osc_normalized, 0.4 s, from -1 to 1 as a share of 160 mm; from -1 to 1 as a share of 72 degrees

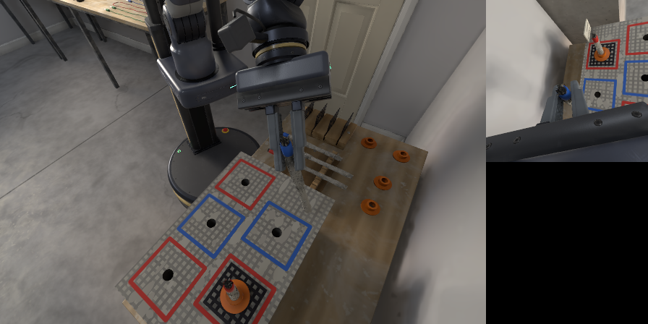R 714 -94 371, 66 -31 -69, -64 -71 -29, 14. Base. Camera 850 -227 609, -56 27 -79, 50 86 -6

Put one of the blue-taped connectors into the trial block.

[0.099, -0.086, -0.048, -0.188, 0.076, 0.113, 0.99, 0.000, 0.000, 0.000]
